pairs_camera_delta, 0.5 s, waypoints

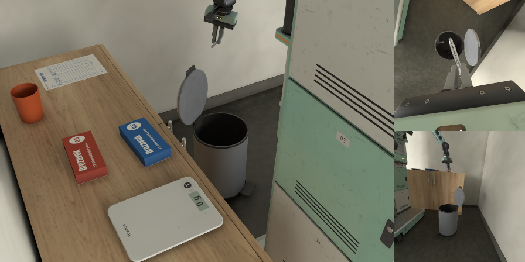R 74 -340 1660, -13 70 70, -93 -32 15, 9. Camera 1589, -2 -78 -63

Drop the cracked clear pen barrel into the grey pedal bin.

position x=+35 y=+96 z=+125 rotation rx=-2.3 ry=+6.3 rz=+7.3 grip=-2
